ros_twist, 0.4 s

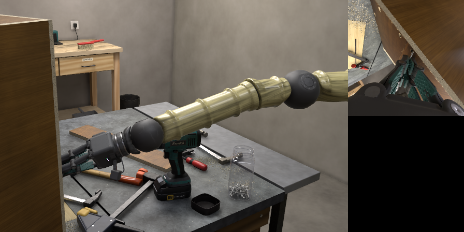R 1257 -420 1082, 88 -30 -36, 46 43 78, 2. Camera 1411 516 1551, -42 -84 -33, -90 44 4

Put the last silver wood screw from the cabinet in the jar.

twist: {linear: {x: 0.001, y: 0.001, z: 0.002}, angular: {x: -0.08, y: 0.01, z: 0.04}}
gripper: {position: 0.000}
